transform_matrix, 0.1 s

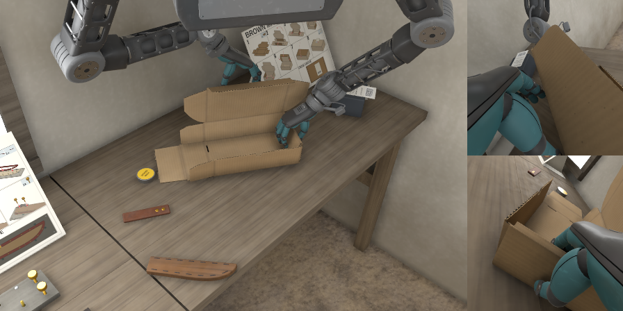R 191 -198 31, -1 10 -99, -4 99 10, 16, tips 16 34 122, 23 65 125, 5 65 124, -13 65 121. L 258 -40 216, -4 0 -100, -7 100 0, 94, tips 15 7 124, 21 -101 125, 4 -101 126, -12 -101 122. Base. Camera -913 240 966, 74 -17 -65, -21 -98 1
right matrix: -0.999 -0.044 -0.013 0.191 -0.045 0.994 0.099 -0.198 0.008 0.100 -0.995 0.031; gripper: 0.016; thumb: 0.016 0.034 0.122; index: 0.023 0.065 0.125; middle: 0.005 0.065 0.124; ring: -0.013 0.065 0.121
left matrix: -0.996 -0.073 -0.042 0.258 -0.073 0.997 -0.002 -0.040 0.042 0.001 -0.999 0.216; gripper: 0.094; thumb: 0.015 0.007 0.124; index: 0.021 -0.101 0.125; middle: 0.004 -0.101 0.126; ring: -0.012 -0.101 0.122
base: 0.000 0.000 0.000

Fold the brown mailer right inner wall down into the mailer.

right matrix: -0.999 -0.035 -0.013 0.190 -0.037 0.990 0.135 -0.199 0.008 0.135 -0.991 0.033; gripper: 0.001; thumb: 0.018 0.065 0.107; index: 0.020 0.044 0.116; middle: 0.005 0.056 0.120; ring: -0.012 0.057 0.118
left matrix: -0.996 -0.072 -0.042 0.258 -0.072 0.997 -0.002 -0.041 0.042 0.001 -0.999 0.216; gripper: 0.093; ring: -0.012 -0.102 0.122
